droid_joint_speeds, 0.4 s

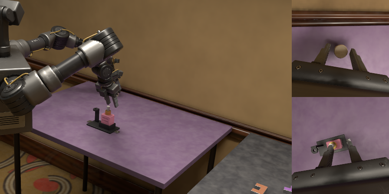R joints 122 2 -118 105 -49 1 -15, 544 19 149, 37 20 -91, 49 -87 0, 38. L joints 100 35 -122 57 -51 2 -46, 744 467 57, 44 14 -89, 29 -96 0, 54. Torso joints 620. Base. Camera -154 -1692 908, 42 83 -36, 90 -42 9

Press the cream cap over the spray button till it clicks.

[-0.06, 0.41, -0.22, 0.11, 0.01, -0.17, -0.03, 0.65, -0.07, -0.01, -0.01, -0.05, 0.05, 0.01, -0.01, 1.00, 0.001, 0.000, 0.000, 0.000]
